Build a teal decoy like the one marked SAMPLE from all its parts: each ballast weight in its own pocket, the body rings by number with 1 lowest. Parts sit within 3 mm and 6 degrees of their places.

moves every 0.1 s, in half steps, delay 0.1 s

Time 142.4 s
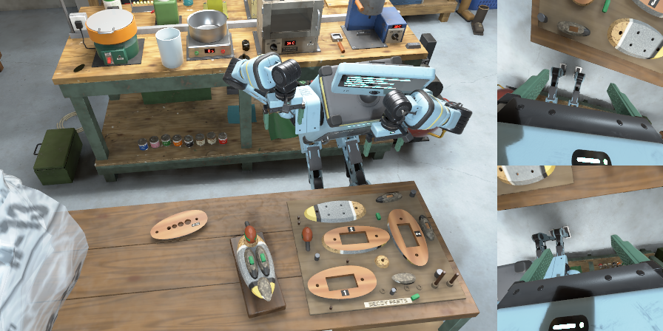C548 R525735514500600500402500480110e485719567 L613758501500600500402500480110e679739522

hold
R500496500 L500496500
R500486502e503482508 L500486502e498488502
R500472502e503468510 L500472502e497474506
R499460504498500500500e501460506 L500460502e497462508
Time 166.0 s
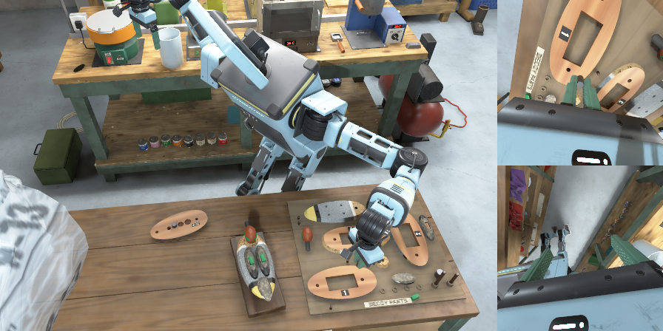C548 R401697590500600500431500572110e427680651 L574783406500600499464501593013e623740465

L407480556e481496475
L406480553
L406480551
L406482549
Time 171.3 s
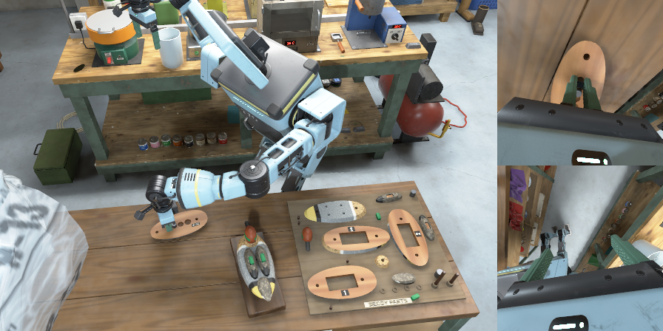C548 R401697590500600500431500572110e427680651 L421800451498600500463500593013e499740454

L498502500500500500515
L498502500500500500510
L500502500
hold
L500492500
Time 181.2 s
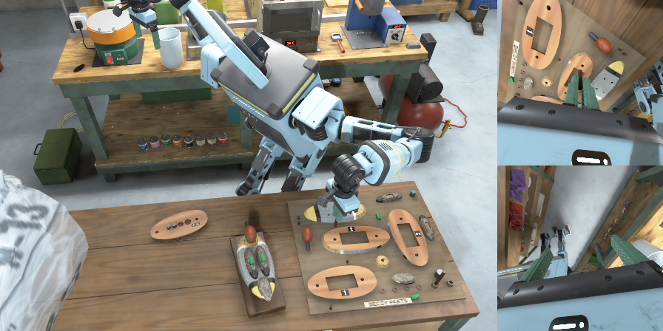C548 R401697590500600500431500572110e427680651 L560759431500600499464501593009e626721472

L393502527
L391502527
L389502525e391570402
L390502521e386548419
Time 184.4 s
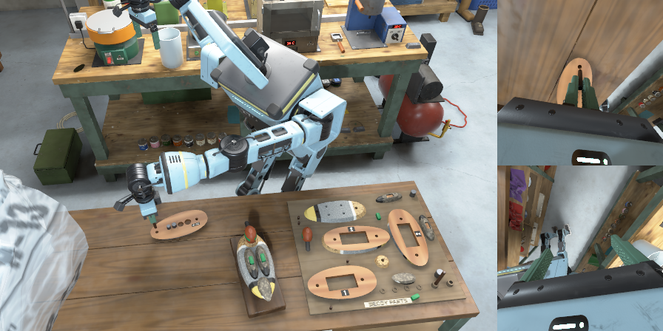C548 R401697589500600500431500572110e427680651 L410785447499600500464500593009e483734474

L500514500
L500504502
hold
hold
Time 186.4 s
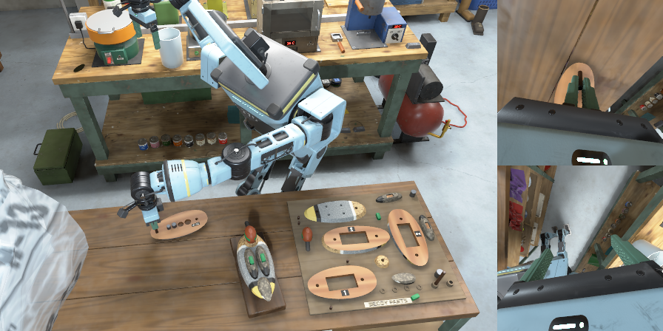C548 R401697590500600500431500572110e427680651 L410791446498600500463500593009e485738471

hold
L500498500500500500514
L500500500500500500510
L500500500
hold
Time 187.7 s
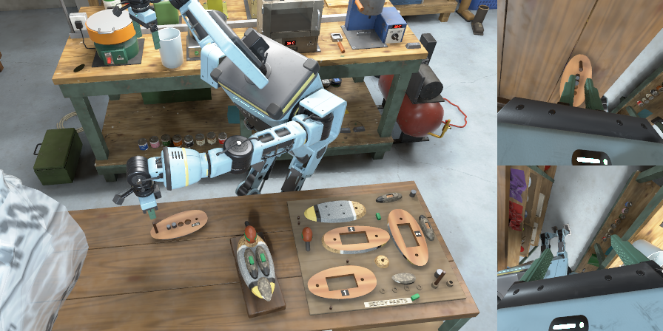C548 R401697590500600500431500572110e427680651 L413771446498600499464500593019e488727467

L537464497
L551480499
L561490496
L565494497
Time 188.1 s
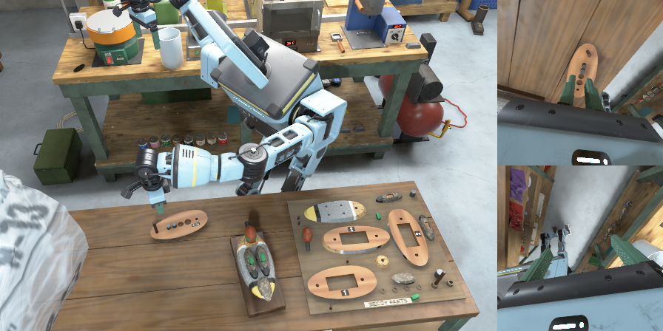C548 R401697590500600500431501572110e427680651 L423766446498600499464500593019e500725454

L583498498
L601502498
L610504495e607502440
L612504495e604502452
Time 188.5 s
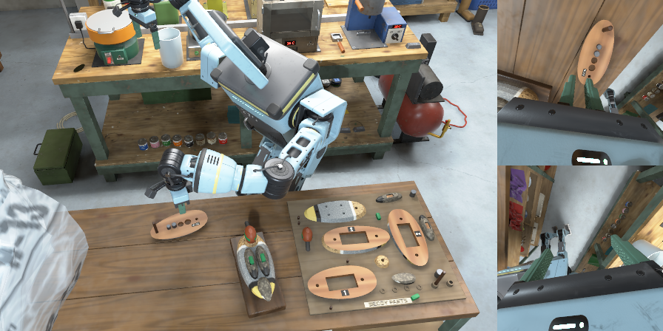C548 R401697590500600500431501572110e427680651 L444766445498600499464500593019e521726440

L614502496
L614504496
L612504495
L612504495502498498503
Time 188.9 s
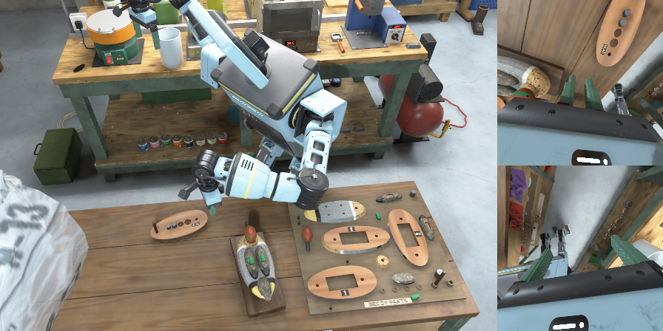C548 R401697590500600500431501572110e427680651 L466766444498600499464500593019e539728434

L614504496
L612504495500500498500e611504501
L610502491e608500511
L611502489
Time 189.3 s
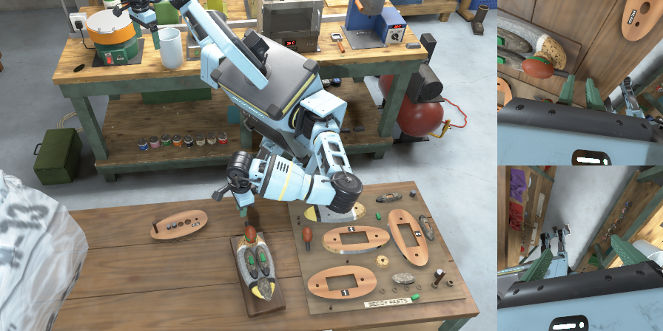C548 R401697590500600500431501572110e427680651 L493767443498600499463500593022e569730433

L613502488
L613506486
L611502483
L610502481
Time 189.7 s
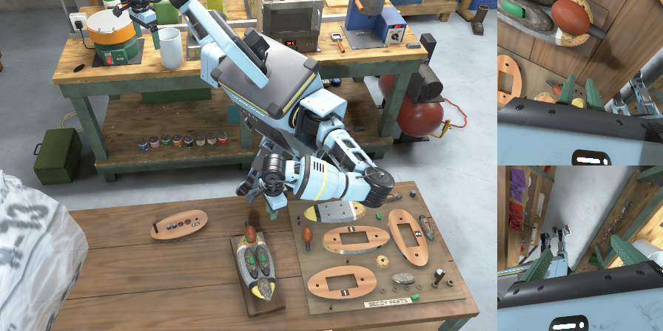C548 R401697590500600500431501572110e427680652 L518768439498600499463500593022e594732441

L610502477
L609502475
L607502473500500498500e580512566
L607504471e568516566
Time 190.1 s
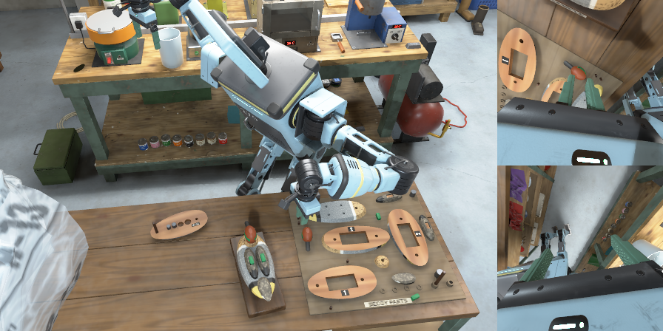C548 R401697590500600500431501572110e427680652 L539768434498600499463500593022e610734452

L606504466e559514567
L606502464e552514564
L604504464500500498500e540500558
L605504460e535482555
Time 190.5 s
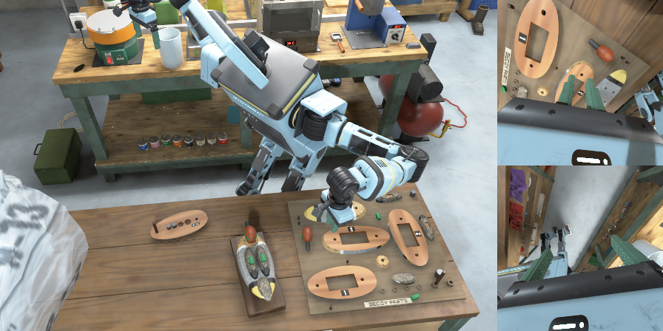C548 R401697590500600500431500572110e427680651 L565769426499600499463500593022e626737470

L603502458e529464553
L601502456e522466543
L601502456e514482530
L601502456e509494519
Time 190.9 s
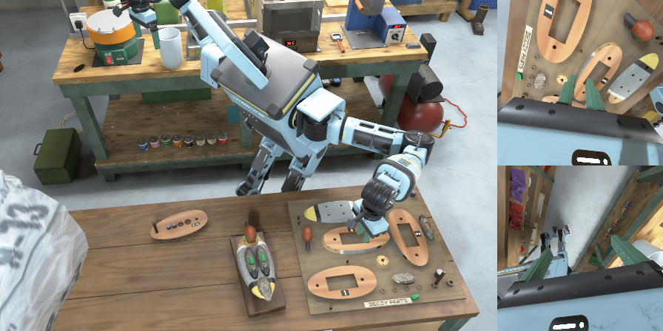C548 R401697590500600500431501572110e427680651 L585770417499600499463500593022e630732478

L601504456e505500511
L601502456e500496500
L603504454e497500494
L601504454e492500483
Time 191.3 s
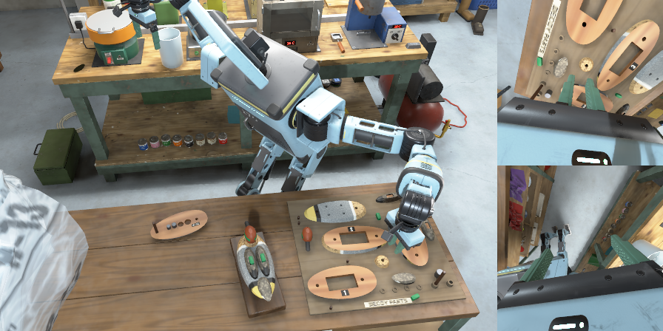C548 R401697590500600500431500572110e427680651 L608770407499600499463500593022e632730480

L599504455e488500472
L599504455
L593510456
L584516459
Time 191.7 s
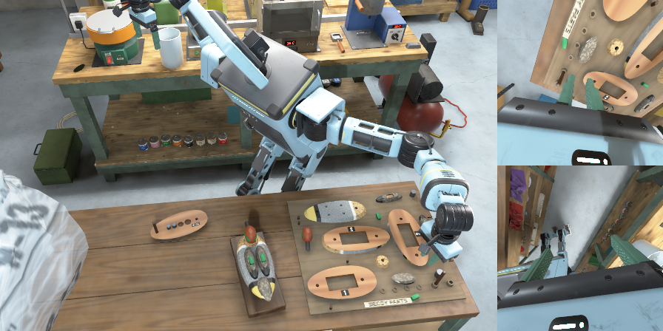C548 R401697590500600500431501572110e427680651 L633772397499600499463500593022e628730473

L556522472
L529524484
L509516491
L501508496
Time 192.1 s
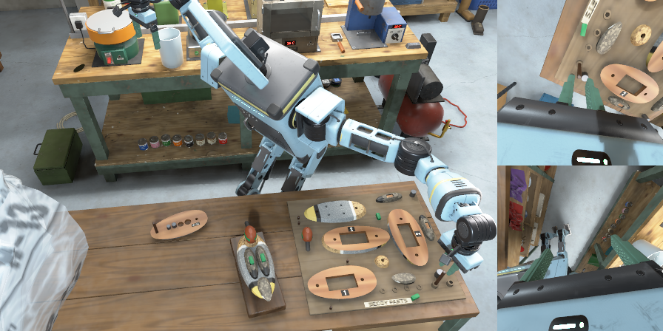C548 R401697590500600500431500572110e427680651 L642776393499600499463501593022e625731468

hold
hold
L500500500
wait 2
L500510500
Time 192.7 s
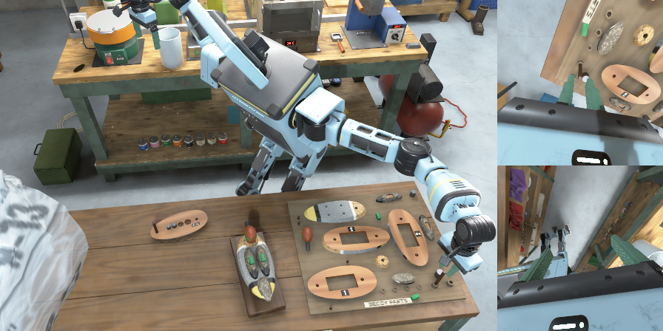C548 R401697590500600500431500572110e427680651 L642777392500600499463501593022e625731468

L502520500
L502526500
L500530500
L500528500
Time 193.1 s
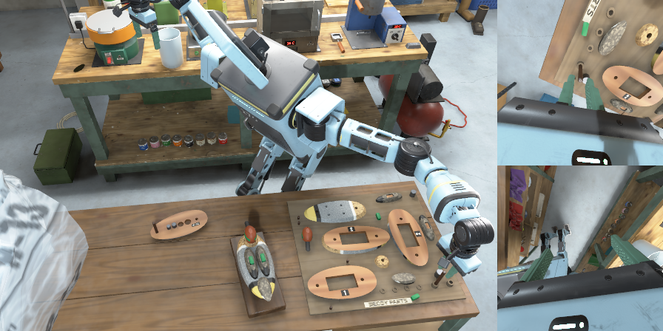C548 R401697590500600500431500572110e427680651 L642780392500600499463501593022e625732468

L500522500
L500512500
L500504500
hold
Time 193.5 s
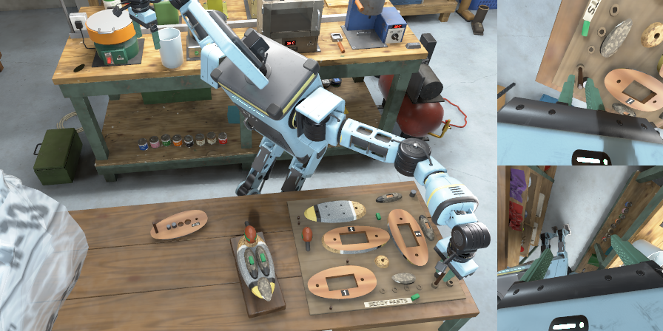C548 R401697590500600500431500572110e427680651 L642785392500600499463501593022e625732469

L500500500502500500478
hold
L500500500500500500500
hold
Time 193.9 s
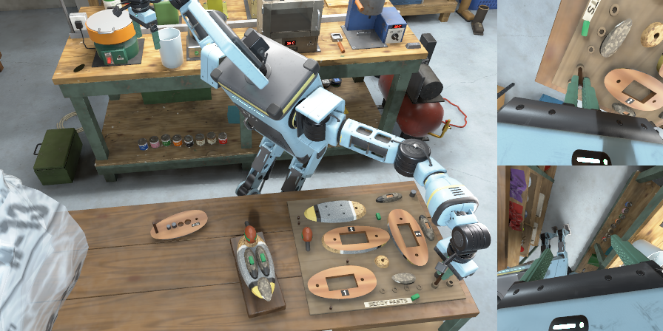C548 R401697590500600500431500572110e427680651 L642785392500600500463500593009e625732468

hold
hold
L500484500
L496464501
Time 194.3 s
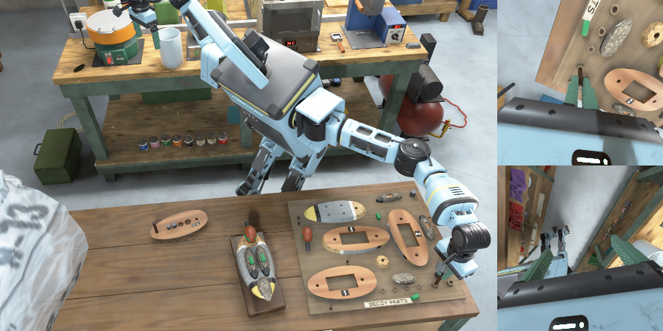C548 R401697590500600500431500572110e427680651 L642785393500600499463500593009e625732468

L483444506
L466436513
L438454528e520498533
L413478542
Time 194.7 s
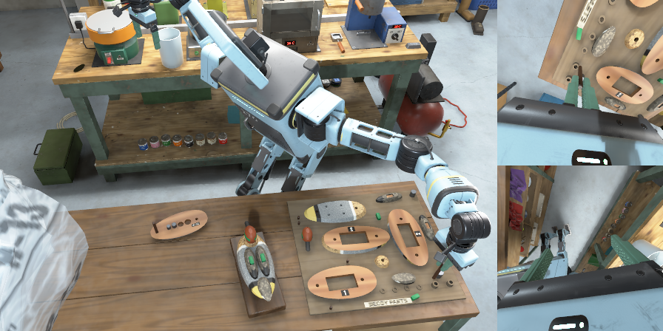C548 R401697590500600500431500572110e427680651 L634772396500600499463501593009e627730473

L401492547
L398498548
L396500548
L396500548e506506513
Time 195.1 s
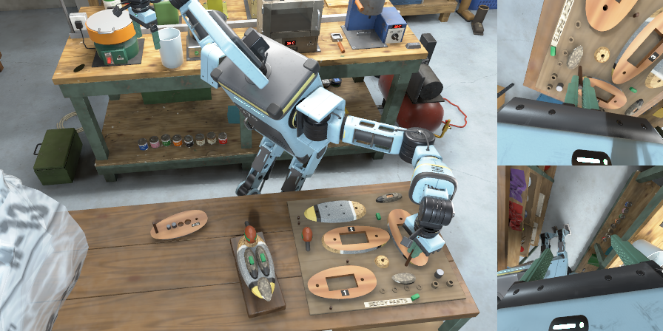C548 R401697590500600500431500572110e427680651 L615771405500600499463501593009e631730479

L396498548e503508506
L397498546e499504496
L395498546e495502489
L395500546e492500483
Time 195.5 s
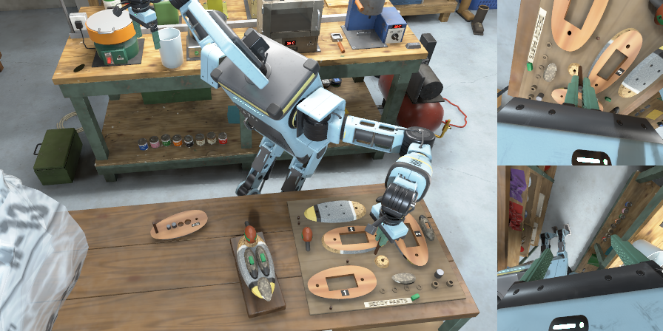C548 R401697590500600500431500572110e427680651 L590770417500600499463501593009e632731481

L395500544e486506470
L395498542
L393500542
L393500542
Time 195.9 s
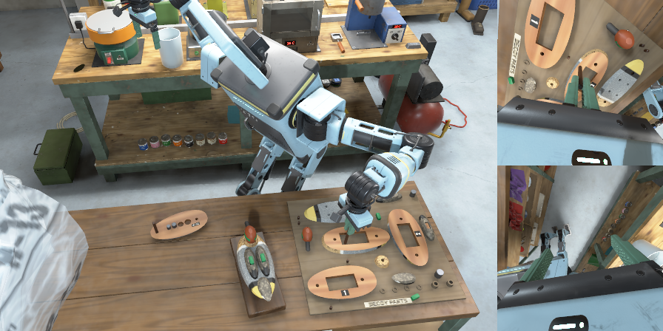C548 R401697590500600500431500572110e427680651 L567770427500600499463501593009e628731473

L393498540
L394498538
L394498536
L394498534500500502500
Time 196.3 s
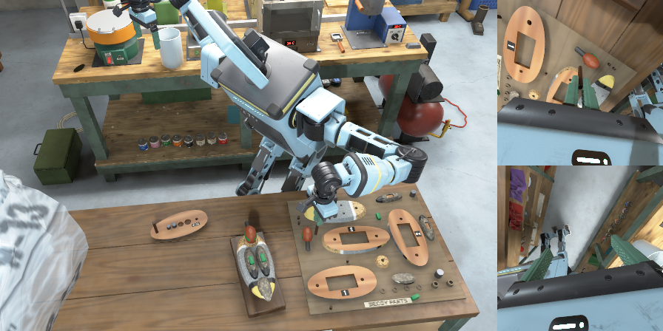C548 R401697590500600500431500572110e427680651 L547769434500600500463500593009e620732461

L392498533
L393498531
L391498529e396512433
L393498527e391504444
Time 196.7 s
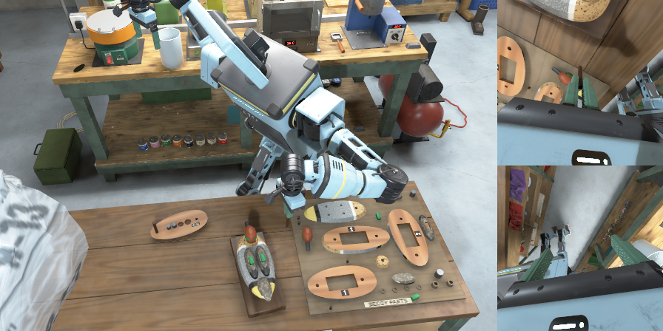C548 R401697590500600500431500572110e427680651 L523769442499600500463500593009e601736444

L393498527e387502454
L391498527
L391498525e385494474
L392498523e389482484
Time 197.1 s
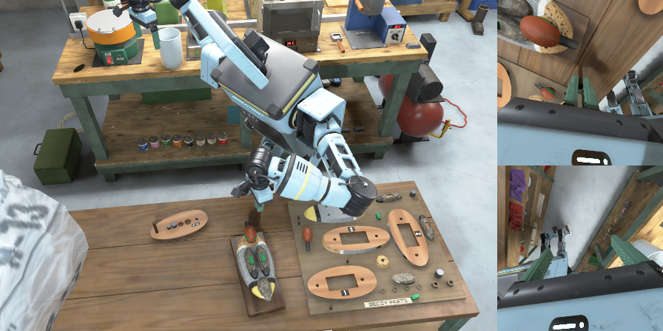C548 R401697590500600500431500572110e427680651 L496768449500600500463500593009e569736432

L389498525e390474493
L391498525e393472501
L392498523e394478509
L392498521e397486516
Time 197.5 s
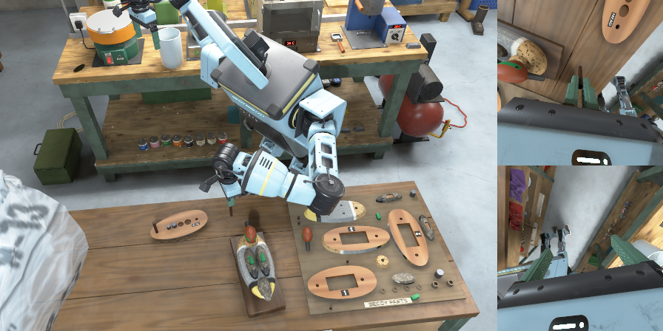C548 R401697590500600500431500572110e427680651 L472767454500600500463500593009e544731432

L392504523
L396514524
L413536518
L434556513
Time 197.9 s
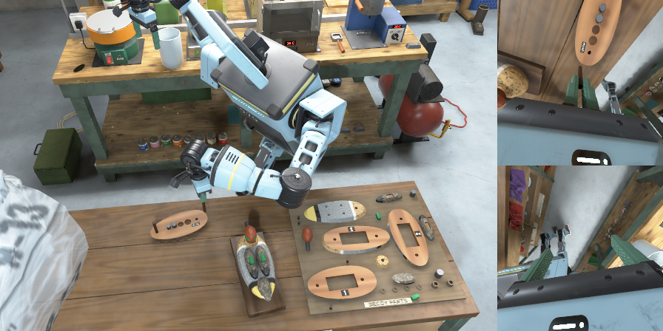C548 R401697590500600500431500572110e427680651 L452770459500600500463500593009e527730437

L465556507
L488542500
L498524498
L502510500
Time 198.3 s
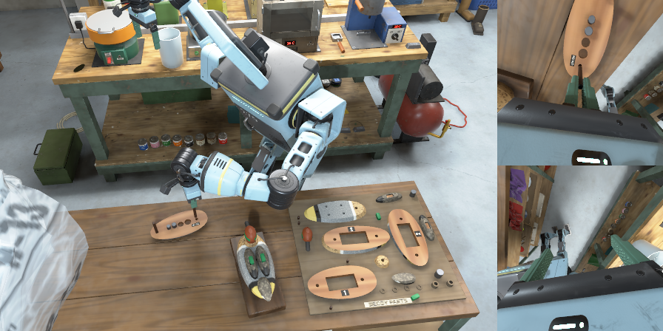C548 R401697590500600500431500572110e427680651 L445780460499600500463500593009e519736440

hold
hold
hold
L500508500
L500514500
